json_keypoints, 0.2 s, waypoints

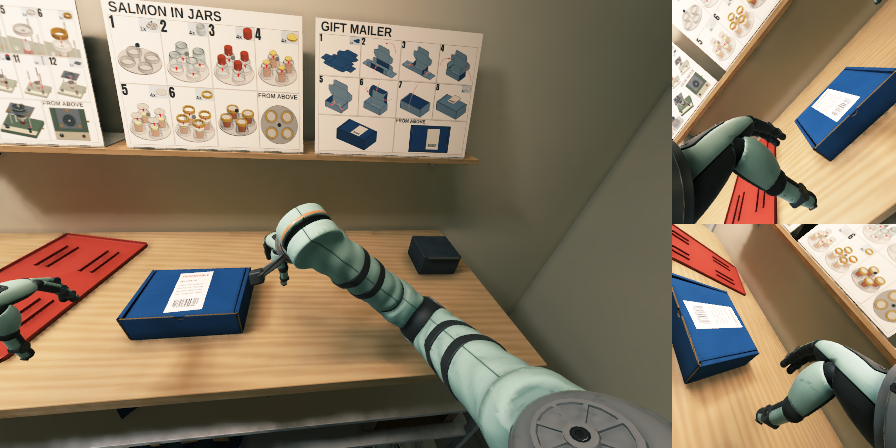R 514 -148 181, 18 0 -98, 98 2 18, 60, tips 12 3 104, 18 76 105, 3 76 105. L 549 200 181, 16 -7 -99, -91 38 -17, 76, tips 12 5 105, 18 -83 105, 3 -84 105. Base. Head -30 27. Camera 138 -46 535, 71 -45 -54, -50 -86 6
{"right": {"points": [492.5, -147.9, 299.4, 474.2, -148.2, 174.2, 553.0, -146.8, 188.3], "thumb": [12.4, 3.1, 104.5], "index": [18.0, 75.7, 105.3], "middle": [3.4, 75.8, 105.0]}, "left": {"points": [530.6, 208.1, 298.9, 505.8, 218.4, 172.5, 592.9, 182.1, 188.8], "thumb": [12.5, 4.8, 104.6], "index": [18.1, -83.2, 105.3], "middle": [3.5, -83.7, 105.3]}, "base": [0.0, 0.0, 0.000], "head": [-0.527, 0.464]}

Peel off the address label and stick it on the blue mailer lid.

{"done": true}
